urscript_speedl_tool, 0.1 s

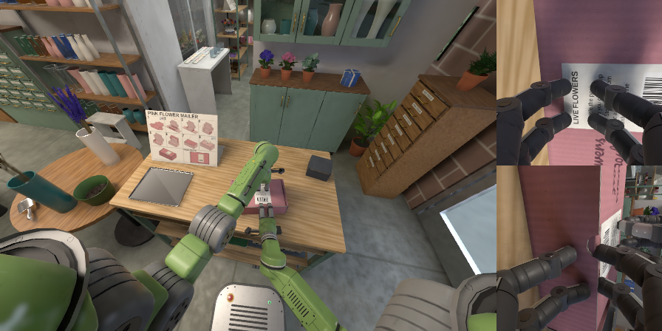R 75 710 343, -2 39 92, -1 -92 39, 15, tips 18 -10 143, 18 22 146, -18 22 147, -18 3 137. L 66 676 461, 1 99 13, 1 13 -99, 17, tips 18 18 147, 18 -15 147, -18 -15 147, -18 17 147. Base. Camera 770, 0 76 65, 100 0 0

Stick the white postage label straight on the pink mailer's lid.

speedl(in_tool([0.000, 0.000, 0.000, 0.00, 0.00, 0.00]), a=5) # right
rq_move(255) # right
set_thumb([0.000, -0.020, 0.010]) # right
set_index([0.000, 0.020, 0.010]) # right
set_middle([0.000, 0.010, 0.020]) # right
set_ring([0.000, -0.021, 0.010]) # right
speedl(in_tool([-0.009, 0.085, -0.010, 0.00, 0.00, 0.00]), a=5) # left
rq_move(203) # left
set_thumb([0.000, 0.000, 0.000]) # left
set_index([0.000, 0.000, 0.000]) # left
set_middle([0.000, 0.000, 0.000]) # left
set_ring([0.000, 0.000, 0.000]) # left
set_base([0.000, 0.000, 0.00])
